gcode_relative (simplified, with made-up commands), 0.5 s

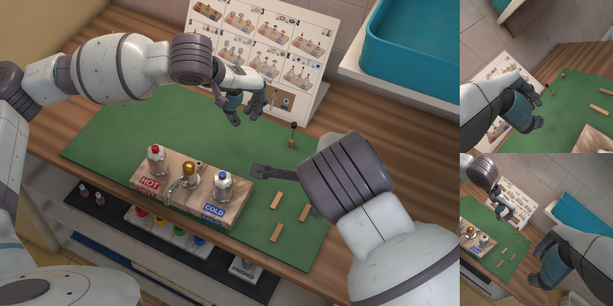R 620 -52 366, 1 -1 -100, 88 47 0, 42, tips 21 27 153, 30 89 155, 5 90 155. L 746 285 173, -1 0 -100, -100 6 1, 22, tips 21 -36 153, 34 -79 154, 9 -79 154. Base. Camera 237 -276 1043, 38 46 -80, 76 -65 -1

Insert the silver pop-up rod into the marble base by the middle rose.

T1 G91 G1 X0.0 Y0.0 Z0.0 A0.0 B0.0 C0.0 S42.0
T2 G91 G1 X94.6 Y-46.8 Z-15.2 A0.0 B0.0 C-5.8 S22.3
